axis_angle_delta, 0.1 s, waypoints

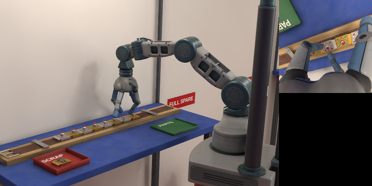R 597 -162 68, 0 0 -100, 99 13 0, 26, tips 0 -23 158, 120 0 141, 0 23 157, -119 0 143. Base. Camera -378 1567 703, 45 -85 -27, -88 -47 2

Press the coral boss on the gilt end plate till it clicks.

position: 0.3 0.7 -1.1; rotation: 0.39 -0.14 -0.91 0.7; gripper: 2.7; thumb: 0.0 -0.1 0.0; index: 0.4 0.0 -0.3; middle: 0.0 0.1 0.0; ring: -0.5 0.0 -0.4
base: 0.0 0.0 0.0
